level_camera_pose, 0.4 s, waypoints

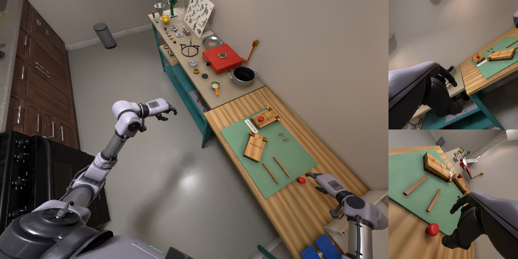R 635 741 52, 27 95 17, -35 -7 93, 36, tips 15 12 124, 24 81 126, 5 44 74, -11 40 66, -27 38 59. L -125 573 357, 29 94 18, -79 34 -51, 24, tips 15 -20 125, 23 -73 125, 5 -44 74, -11 -40 66, -27 -38 59. Base. Camera 1720, 0 90 43, 100 0 0
R659685263527595517465493593036t500500500i500500500m500500500r500500500l500500500 L469643339529594518421534449024t500500500i500500500m500500500r500500500l500500500 B500500500

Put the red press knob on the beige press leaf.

R662706266526595518465492593034t500501500i500499500l500500499 L469643339529594518421534449025l500499500
